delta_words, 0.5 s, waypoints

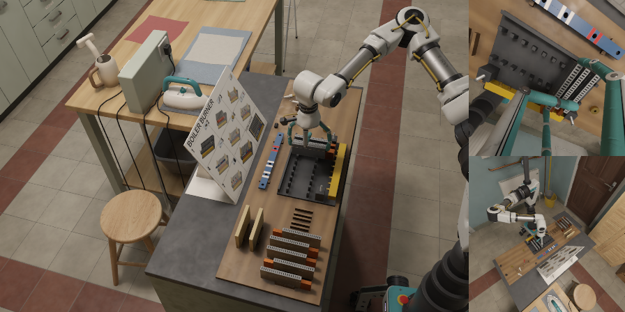R 171 1108 997, 2 100 -2, 31 1 95, 121, tips 0 53 154, 64 36 202, -65 36 202. Base. Camera 1202, -6 74 67, 100 7 0

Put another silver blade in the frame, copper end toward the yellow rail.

R left 2 down 12 tipleft 1 close 15t500500500i494498501m507499501 B500500500
